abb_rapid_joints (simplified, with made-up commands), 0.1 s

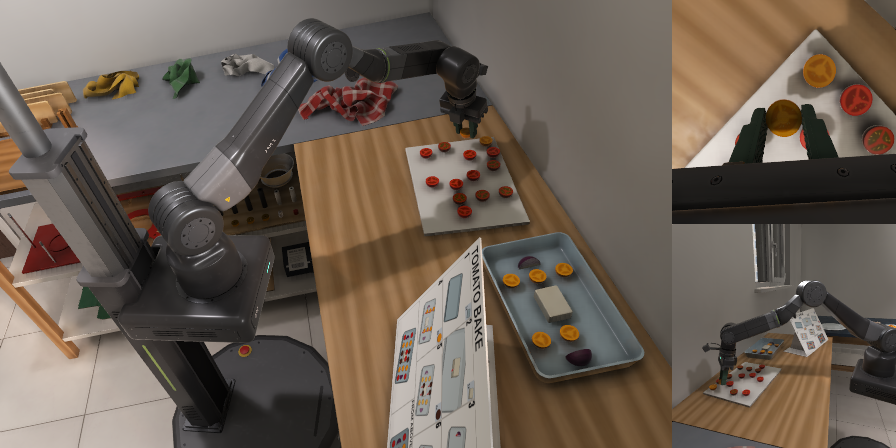R joints -43 67 40 4 59 -17, 653 481 73, 14 22 -97, 85 -53 0, 32. Torso joints 531. Base. Camera 540 -705 938, -17 69 -71, 99 11 -13
MoveAbsJ [-42.8,66.8,39.9,4.4,59.0,-17.0], v10, fine, tool0;
g_MoveTo 31.6;
Set_torso [531.0];
Set_base [0.0,0.0,0.0];

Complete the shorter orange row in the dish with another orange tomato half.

MoveAbsJ [-41.8,65.8,41.2,4.7,58.8,-18.2], v60, fine, tool0;
g_MoveTo 29.6;
Set_base [0.0,-0.1,0.0];
